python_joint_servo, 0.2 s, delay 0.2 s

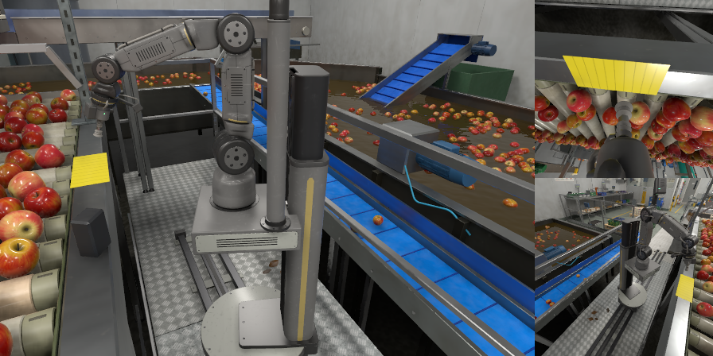R joints -13 -10 -11 120 -3 50 -34, 446 5 1069, 34 1 -94, -56 80 -20, 40. Torso joints 418. Base. Camera 32 981 1395, -7 -89 -44, -100 8 0
arm.servo_j([-0.219, -0.180, -0.187, 2.097, -0.045, 0.870, -0.588])
arm.gripper.move(0.040)
torso.move(0.418)
base.move(0.000, 0.000, 0.000)

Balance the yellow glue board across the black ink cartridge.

arm.servo_j([-0.212, 0.070, -0.237, 1.946, 0.024, 0.990, -0.855])
